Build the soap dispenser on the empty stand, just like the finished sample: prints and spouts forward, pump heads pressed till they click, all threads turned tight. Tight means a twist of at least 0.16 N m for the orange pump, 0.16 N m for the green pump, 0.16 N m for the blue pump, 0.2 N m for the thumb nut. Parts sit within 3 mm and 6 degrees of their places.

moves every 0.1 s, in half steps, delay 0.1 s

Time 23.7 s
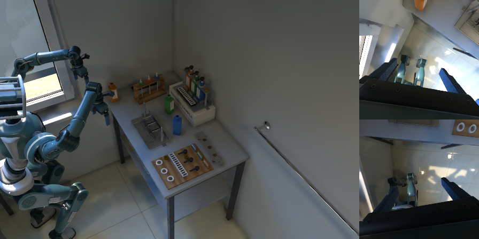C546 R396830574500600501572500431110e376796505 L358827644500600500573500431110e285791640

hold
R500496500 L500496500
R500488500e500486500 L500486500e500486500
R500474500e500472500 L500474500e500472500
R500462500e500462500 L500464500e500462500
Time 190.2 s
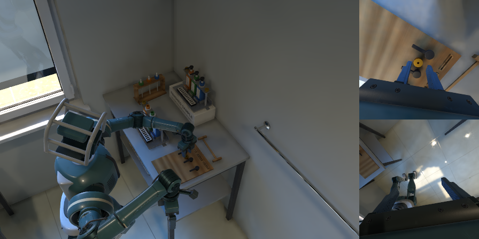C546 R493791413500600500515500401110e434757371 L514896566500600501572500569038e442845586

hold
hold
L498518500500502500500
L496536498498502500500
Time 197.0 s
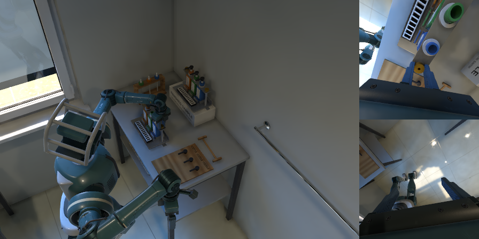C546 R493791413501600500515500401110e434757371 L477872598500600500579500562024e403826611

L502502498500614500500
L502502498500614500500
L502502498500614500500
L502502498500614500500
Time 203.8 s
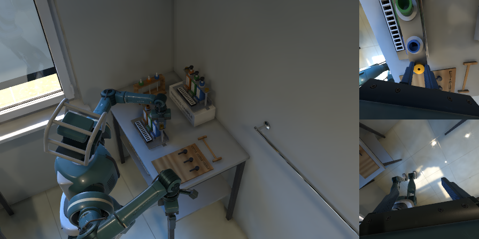C546 R493791413500600500515500401110e434757371 L477872598500600501600500499025e403825611

L502500496500610500500
L502500496500610500500
L502500496498610500500
L500500496498606502500
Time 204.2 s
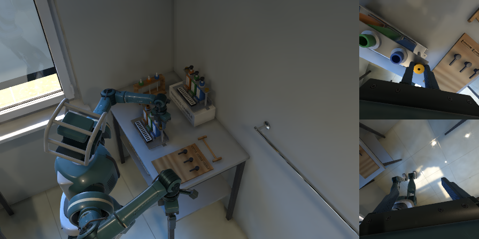C546 R493791413500600500515500401110e434757371 L477872598501600501567500426025e403825611

L500500498500586500500
L500500498500562500510
L500500498500534500500
hold
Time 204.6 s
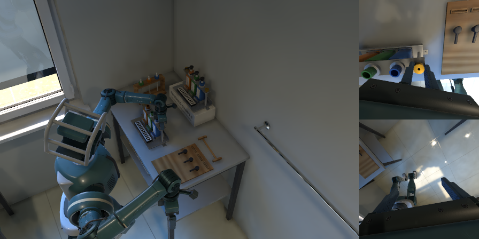C546 R493791413500600500515500401110e434757371 L477872598501600500515500401035e403825611

hold
L500500500500496500500
L500500500500478500500
L500500500500452500500
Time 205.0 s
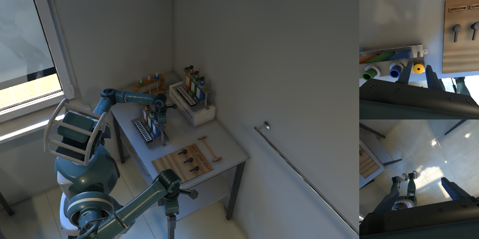C546 R493791413500600500515500401110e434757371 L477872598501600500521500402035e403825611

L500500500500424500500
L500500500500402500500
L500500500500392500500
L500500500500390500500
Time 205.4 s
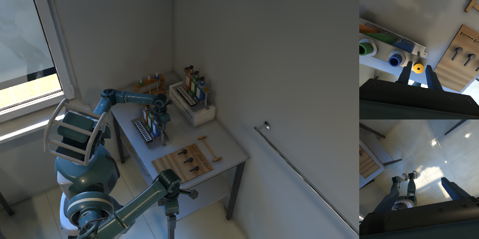C546 R493791413500600500515500401110e434757371 L477872598500600501578500437035e403825611

L500500500500390500500
L500500500500392500500
L500500500500392500500
L500500500500390498500
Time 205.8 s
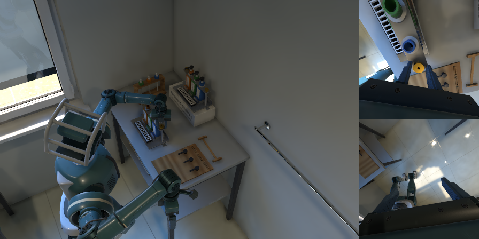C546 R493791413500600500515500401110e434757371 L477872598500600501600500503035e403826611

L500500500500390498500
L500500500500390500500
L500500500500390500500
L500500500500390500500e500498500
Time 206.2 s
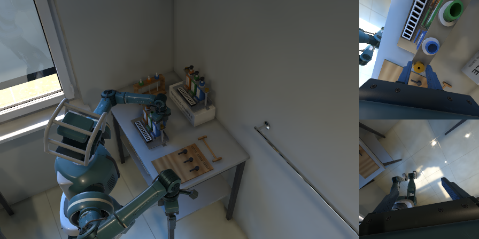C546 R493791413500600500515500401110e434757371 L477872598500600501557499582035e403827611

L500500500500392500500
L500500500500392500500
L500502500500390500500
L500500500500390498500
